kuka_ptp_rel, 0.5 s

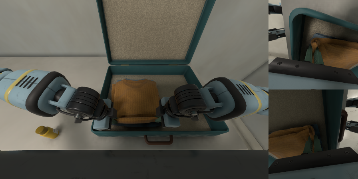R joints 103 46 -88 137 -108 79 3, 351 -114 69, 8 23 -97, -100 3 -8, 7. L joints 123 40 -109 137 -106 63 12, 344 93 67, 8 -25 -96, 100 4 7, 8. Torso joints 399. Base. Head 0 52. Camera 192 0 497, 62 0 -78, 0 -100 0

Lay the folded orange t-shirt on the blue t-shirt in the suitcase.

R: PTP_REL {A1 -0.14, A2 0.04, A3 0.01, A4 0.11, A5 -0.44, A6 -0.09, A7 0.42}
R: GRIP(38.3)
L: PTP_REL {A1 0.01, A2 0.20, A3 0.03, A4 -0.03, A5 0.29, A6 -0.10, A7 -0.31}
L: GRIP(36.7)
